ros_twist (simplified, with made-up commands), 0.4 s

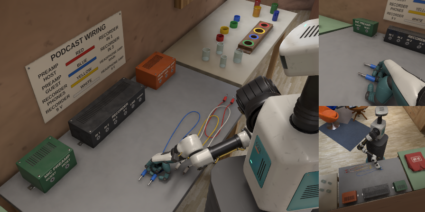R 282 -327 4, 27 34 -90, 78 -62 0, 12, tips 17 28 106, 18 66 108, 6 43 74, -10 40 66, -21 39 59. Base. Camera 380 432 1106, -11 -73 -67, -99 15 0

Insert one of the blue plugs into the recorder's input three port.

twist: {linear: {x: -0.006, y: 0.006, z: -0.019}, angular: {x: 0.00, y: 0.00, z: 0.00}}
gripper: {position: 0.013}
thumb: {thumb_x: 0.000, thumb_y: 0.000, thumb_z: 0.000}
index: {index_x: 0.000, index_y: 0.000, index_z: 0.000}
middle: {middle_x: 0.000, middle_y: 0.000, middle_z: 0.000}
ring: {ring_x: 0.000, ring_y: 0.000, ring_z: 0.000}
little: {little_x: 0.000, little_y: 0.000, little_z: 0.000}
cmd_vel: {linear: {x: 0.000, y: 0.000}, angular: {z: 0.000}}
